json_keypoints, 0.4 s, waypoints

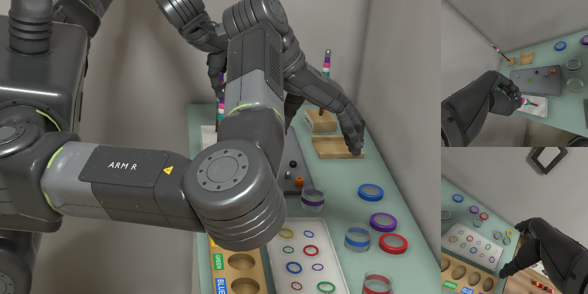R 471 -99 1055, 0 0 -100, 100 0 0, 96, tips 15 -12 123, 21 106 124, 4 106 125, -13 107 122, -28 104 102. L 365 288 961, -1 0 -100, -81 -58 1, 3, tips 18 -37 124, 24 -55 126, 6 -56 125, -9 -40 60, -21 -39 54. Base. Camera 235 -1071 1584, 8 87 -48, 100 -7 4
{"right": {"points": [470.9, -98.5, 1174.5, 412.6, -98.5, 1054.6, 528.6, -98.6, 1054.4], "thumb": [14.9, -12.0, 123.1], "index": [21.1, 105.6, 124.2], "middle": [3.9, 106.3, 125.3], "ring": [-12.6, 106.7, 121.6], "little": [-28.2, 104.4, 102.2]}, "left": {"points": [366.8, 288.1, 1080.7, 355.7, 280.9, 960.8, 374.7, 294.6, 960.5], "thumb": [18.4, -37.1, 124.1], "index": [24.3, -55.3, 125.6], "middle": [5.6, -55.8, 125.0], "ring": [-9.4, -40.2, 59.7], "little": [-20.8, -39.3, 54.0]}, "base": [0.0, 0.0, 0.000]}

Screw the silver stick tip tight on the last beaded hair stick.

{"right": {"points": [471.2, -98.3, 1174.5, 413.0, -98.3, 1054.6, 529.0, -98.3, 1054.4]}, "left": {"points": [366.3, 289.6, 1080.6, 355.6, 291.8, 960.7, 375.1, 287.3, 960.5], "thumb": [17.0, -49.4, 120.0], "index": [22.5, -48.6, 123.0], "middle": [5.8, -50.5, 122.5], "ring": [-9.9, -41.1, 56.5], "little": [-20.8, -40.3, 52.0]}, "base": [0.2, -0.1, 0.000]}
